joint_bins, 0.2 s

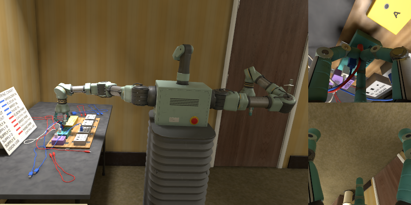R joints 97 100 -67 128 -134 150 150, 232 -475 273, 0 0 -100, 100 0 0, 142, tips 0 -82 147, 71 41 147, -71 41 147. L joints 83 32 97 57 -56 -100 90, 360 714 76, 0 1 -100, 86 -51 -1, 3, tips 0 10 130, 9 -1 134, -9 -1 133. Torso joints 310. Base. Camera -1247 273 719, 96 -10 -27, -8 -99 7

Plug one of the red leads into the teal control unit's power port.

128 129 128 128 128 127 127 255 128 128 128 128 128 128 128 128 128 128 127 128 130 128 128 127 28 128 138 132 144 118 135 112 118 135 128 128 128 128
